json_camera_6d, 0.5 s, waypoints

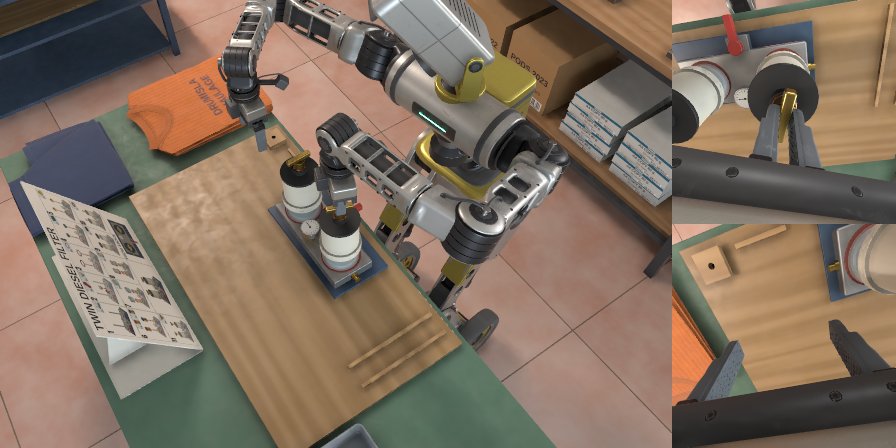R -193 -213 1448, 3 57 82, 49 71 -51, 90. L 7 -37 1263, 2 57 82, 21 80 -56, 11. Base. Camera 1262, -2 -57 -82
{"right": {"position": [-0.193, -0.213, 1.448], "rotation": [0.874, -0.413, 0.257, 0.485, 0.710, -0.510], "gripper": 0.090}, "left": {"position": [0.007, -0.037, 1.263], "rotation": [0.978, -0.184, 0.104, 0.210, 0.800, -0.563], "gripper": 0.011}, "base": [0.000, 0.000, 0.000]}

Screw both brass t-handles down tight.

{"right": {"position": [-0.193, -0.213, 1.448], "rotation": [0.875, -0.410, 0.258, 0.484, 0.713, -0.507], "gripper": 0.090}, "left": {"position": [0.007, -0.037, 1.263], "rotation": [0.998, 0.027, -0.053, -0.052, 0.819, -0.572], "gripper": 0.000}, "base": [0.000, 0.000, 0.000]}
